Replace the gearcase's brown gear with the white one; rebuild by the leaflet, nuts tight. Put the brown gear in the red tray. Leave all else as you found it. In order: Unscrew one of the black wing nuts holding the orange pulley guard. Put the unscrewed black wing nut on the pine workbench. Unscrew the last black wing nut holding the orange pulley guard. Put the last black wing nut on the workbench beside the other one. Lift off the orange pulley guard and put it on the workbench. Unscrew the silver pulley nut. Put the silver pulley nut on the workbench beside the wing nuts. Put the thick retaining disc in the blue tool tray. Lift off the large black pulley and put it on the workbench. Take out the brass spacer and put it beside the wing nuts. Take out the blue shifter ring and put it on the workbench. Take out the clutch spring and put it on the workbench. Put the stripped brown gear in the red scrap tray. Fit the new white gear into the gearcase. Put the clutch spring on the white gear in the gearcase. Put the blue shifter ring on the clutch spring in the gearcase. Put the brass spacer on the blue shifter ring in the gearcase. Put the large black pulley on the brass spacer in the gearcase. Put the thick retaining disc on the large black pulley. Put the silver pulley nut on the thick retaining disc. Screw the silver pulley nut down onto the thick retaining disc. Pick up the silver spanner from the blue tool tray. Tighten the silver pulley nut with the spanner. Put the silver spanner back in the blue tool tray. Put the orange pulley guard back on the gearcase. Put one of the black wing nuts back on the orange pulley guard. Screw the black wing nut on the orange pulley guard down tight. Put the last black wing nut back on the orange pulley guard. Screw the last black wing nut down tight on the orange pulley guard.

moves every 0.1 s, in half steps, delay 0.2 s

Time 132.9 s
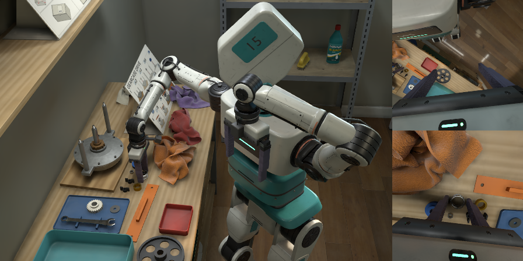C537 R425830607500600500479500402056e461733666 L523722496500600500560500420128e585672459

R498450500500500500515
R488436504
R474430513
R452430523
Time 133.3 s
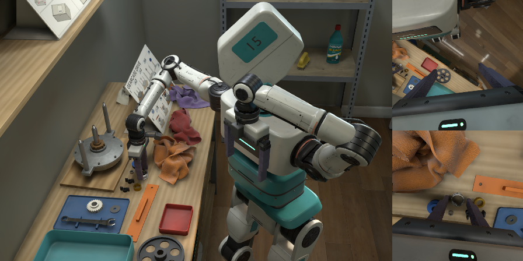C537 R425822607500600500479500402056e463733668 L523721496500600500560500420128e585672459

R433432533
R425432537
R423432540
R423432538
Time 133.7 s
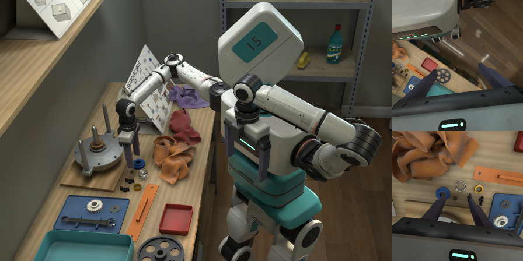C537 R413807612500600500479500402071e463732668 L523722497500600500560500420128e585672459

R423434538
R423434538
R423432540
R423434538
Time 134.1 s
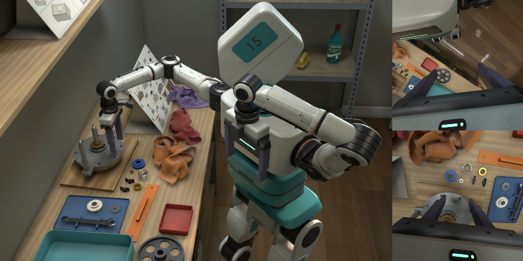C537 R396792621501600499479499402071e457731663 L523722497500600500560500420128e585672459

R427438535
R443452529e469478459
R460466519
R478482510
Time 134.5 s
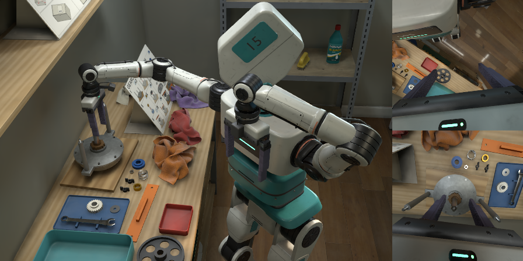C537 R381778629501600499479499402071e448727653 L523722496500600500560500420128e585672459

hold
hold
hold
hold
